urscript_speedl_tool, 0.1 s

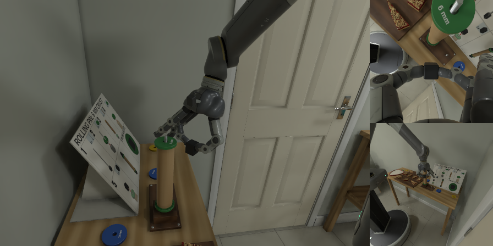R 36 313 534, -24 95 -20, -80 -8 60, 24, tips 0 -25 157, 30 108 170, 0 22 159, -30 100 174. Camera 526, 2 41 91, 100 -5 0

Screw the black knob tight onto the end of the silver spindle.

speedl(in_tool([0.151, 0.036, -0.179, 0.19, 0.03, -0.44]), a=5)
rq_move(240)
set_thumb([0.000, 0.000, 0.000])
set_index([0.000, 0.000, 0.000])
set_middle([0.000, 0.000, 0.000])
set_ring([0.000, 0.000, 0.000])
